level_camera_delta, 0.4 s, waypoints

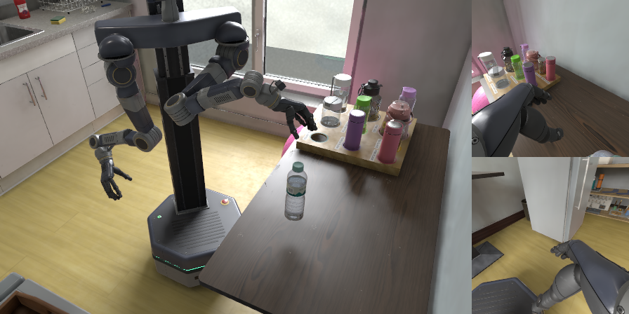R -523 1084 1273, 60 80 -11, -18 0 -98, 96, tips 15 -12 123, 21 106 124, 4 106 125, -13 107 122, -28 104 102. L 209 686 1075, 35 81 -47, -81 1 -59, 64, tips 16 -14 126, 21 -94 128, 4 -92 125, -13 -98 122, -27 -96 106. Base. Camera 1692, -2 59 81, 100 3 0

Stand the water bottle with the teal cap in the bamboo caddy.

R500500500 L444498410499519500521t499517499i500497498m500495500r500500500l500498499
